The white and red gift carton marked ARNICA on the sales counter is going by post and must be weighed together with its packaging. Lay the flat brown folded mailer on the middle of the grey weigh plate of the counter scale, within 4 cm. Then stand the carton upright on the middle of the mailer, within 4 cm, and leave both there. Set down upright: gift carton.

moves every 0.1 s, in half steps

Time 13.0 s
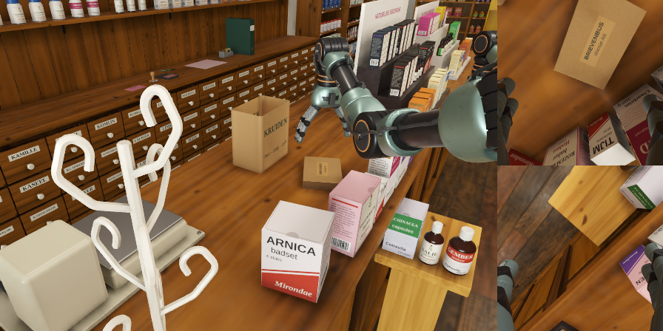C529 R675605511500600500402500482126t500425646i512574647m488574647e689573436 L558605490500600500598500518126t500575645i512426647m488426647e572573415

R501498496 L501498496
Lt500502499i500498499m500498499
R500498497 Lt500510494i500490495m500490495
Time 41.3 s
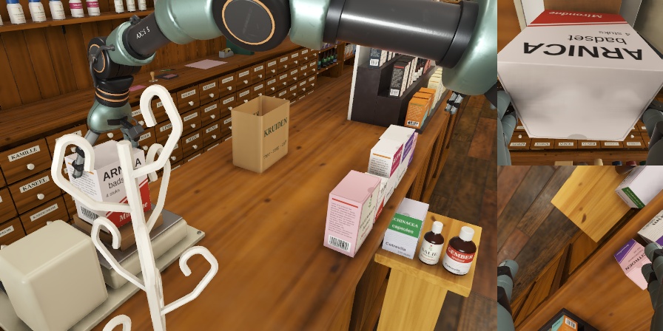C529 R675592511500600500402500482126t500425646i512574647m488574647e689561436 L428589422470594516444496418117t500567647i512433648m488434648e509508369

hold
L507498496
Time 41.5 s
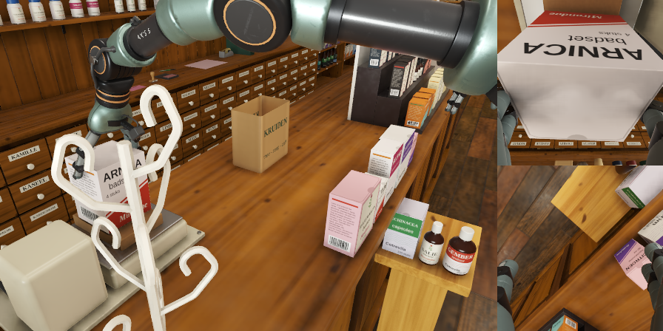C529 R675592510500600500402500482126t500425646i512574647m488574647e689561436 L428589422469594516444496418117t500568647i512433648m488434648e509508369

hold
L506498497
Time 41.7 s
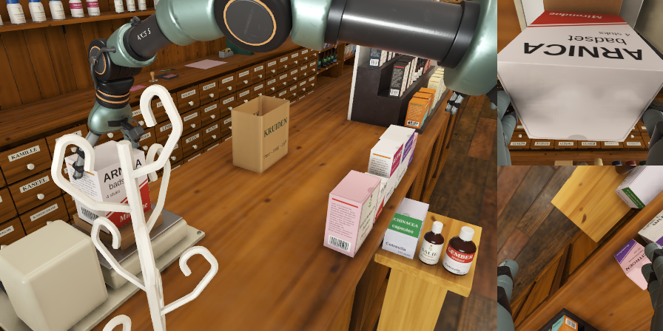C529 R675592510500600500402500482126t500425646i512574647m488574647e689561436 L428589422470594516444496417117t500568647i512433648m488434648e509508369

hold
L506500497t500490503i500510502m500510502
Lt500497501i500503501m500503501
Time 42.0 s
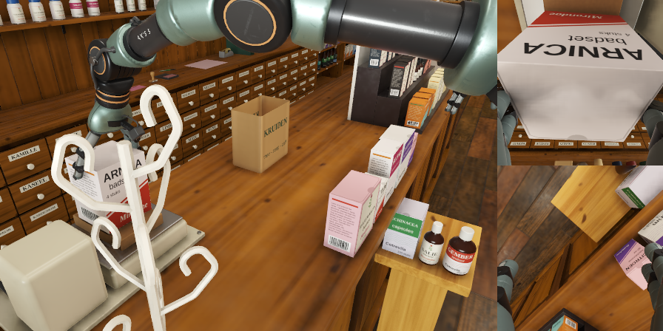C529 R675592510500600500402500482126t500425646i512574647m488574647e689561436 L428589422470594516444496417117t500568647i512434648m488434648e509508369

L506498497t500501500i500499500m500499500
L504496499t500501500i500498500m500498500
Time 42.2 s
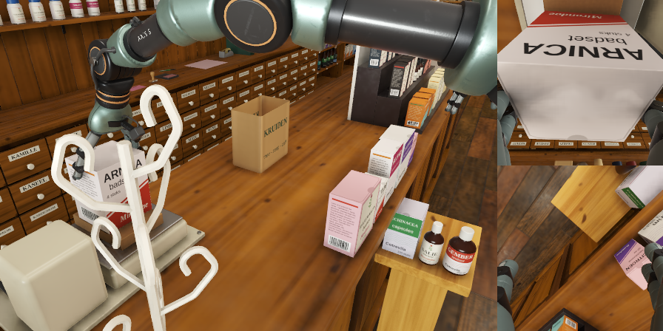C529 R675592510500600500402500482126t500425646i512574647m488574647e689561437 L428589422470594516444496417121t500570647i512432647m488433648e509508369

L503494497t500502500i500497500m500497500
Lt500502500i500497500m500496499
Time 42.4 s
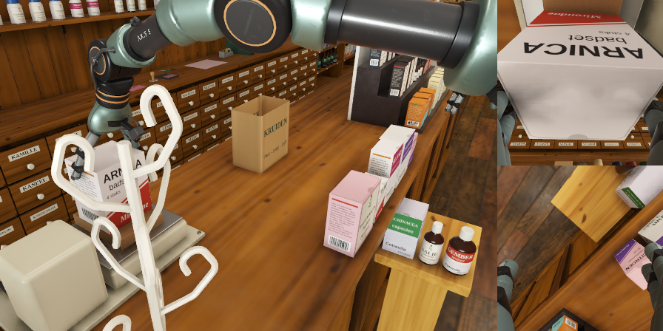C529 R675592510500600500402500482126t500425646i512574647m488574647e689561437 L428589422470594516444496417125t500572646i512430647m488431648e509508369

L506492497t500508496i500491496m500491496
L508488497t500509495i500492496m500491496
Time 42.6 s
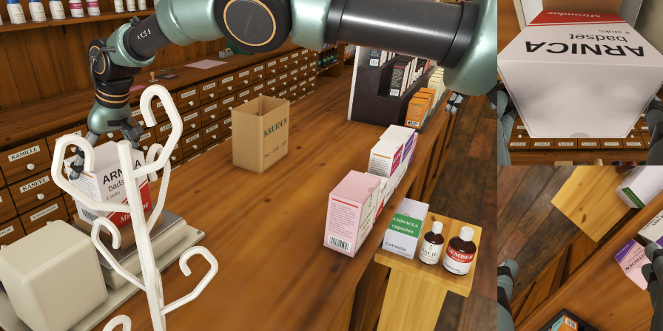C529 R675592510500600500402500482126t500425646i512574647m488574647e689561437 L428589422469594516444496418126t500575645i512427647m488428647e509508369

L508484494m500492496
L510466493t500503498i500496498
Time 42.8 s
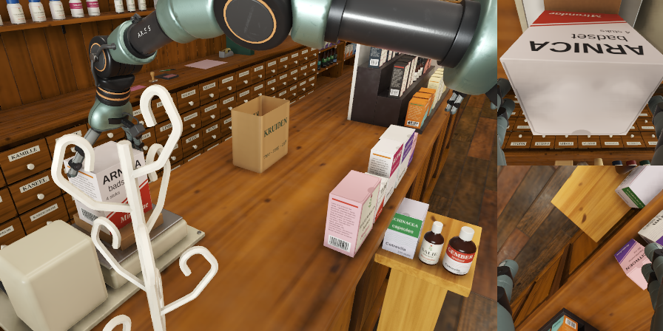C529 R675592511500600500402500482126t500425646i512574647m488574647e689561436 L428587422469594516444495418126t500581642i512422644m488422644e509507368

L513446490
L514428489
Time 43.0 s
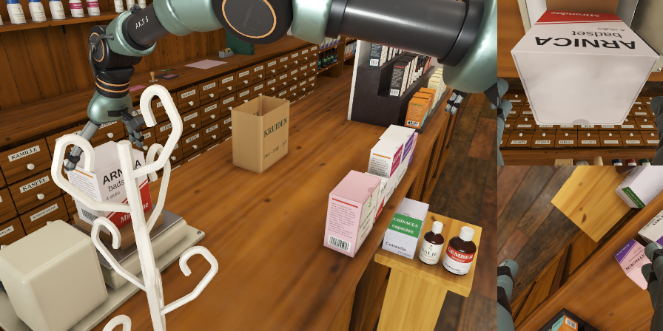C529 R675592511500600500402500482126t500425646i512574647m488574647e689561436 L429582421469594516444496418126t500582641i512420643m488420643e508504365

L516420487
L517420489
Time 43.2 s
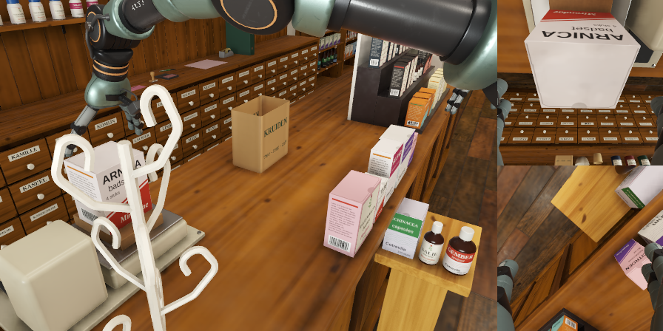C529 R675592510500600500402500482126t500425646i512574647m488574647e689561436 L430574420469594516444496418126t500582641i512420643m488420643e508501361

L517426489
L514444491
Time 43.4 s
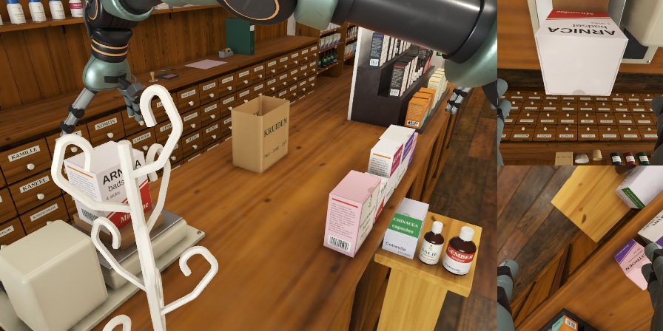C529 R675592510500600500402500482126t500425646i512574647m488574647e689561436 L431567420469594516444496418126t500582641i512420643m488420643e509498357

L510466493
L507482496
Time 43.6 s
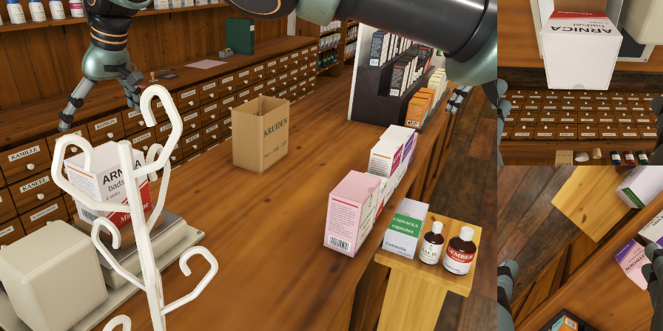C529 R675592510500600500402500482126t500425646i512574647m488574647e689560437 L432562419469594516444496418126t500582641i512420643m488420643e509497356

hold
hold
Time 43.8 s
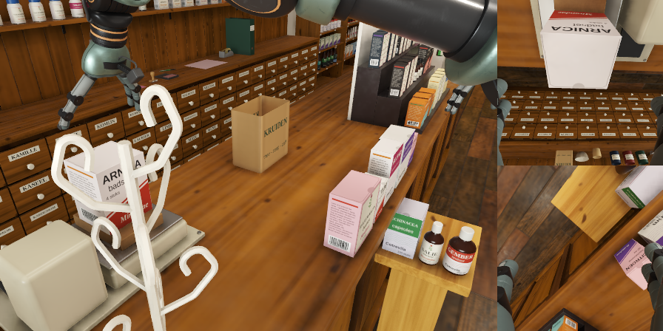C529 R675592511500600500402500482126t500425646i512574647m488574647e689560437 L432561419469594516444496417126t500582641i512420643m488420643e509497356

hold
L504496496
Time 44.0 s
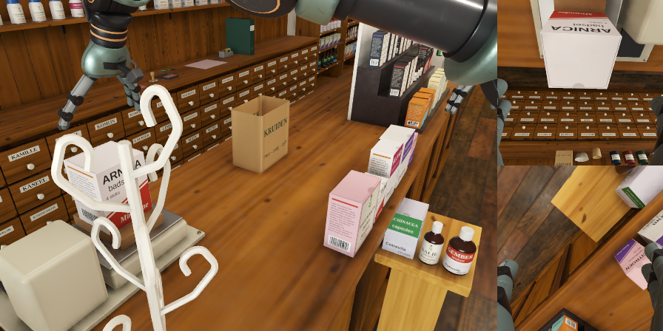C529 R675592511500600500402500482126t500425646i512574647m488574647e689560437 L432561419469594516444496417126t500582641i512420643m488420643e509497356

hold
hold
